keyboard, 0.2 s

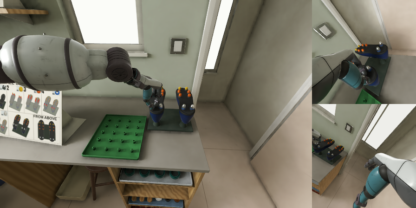R 449 45 202, 0 100 0, 5 0 100, 119, tips 21 -14 152, 30 130 154, 6 130 155. L -14 340 468, 5 100 5, -69 7 -72, 0, tips 28 -43 153, 26 -70 154, 9 -55 79. Base. Head 3 36. Camera 514, 0 59 81, 100 0 0

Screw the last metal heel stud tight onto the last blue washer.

-
